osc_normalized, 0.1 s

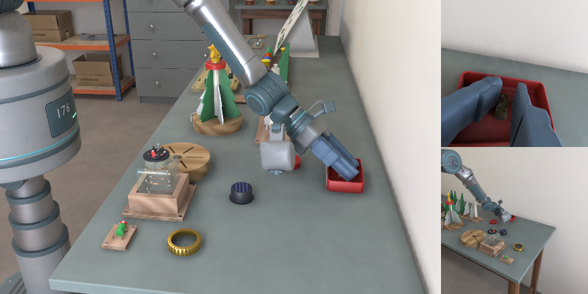R 874 -147 24, 75 -32 -58, -31 -94 13, 18. Base. Camera 721 -983 500, -13 88 -45, 99 14 -3

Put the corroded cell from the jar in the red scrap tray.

[-0.015, 0.002, 0.059, 0.009, -0.009, -0.014, 0.60, 0.000, 0.000, 0.000]
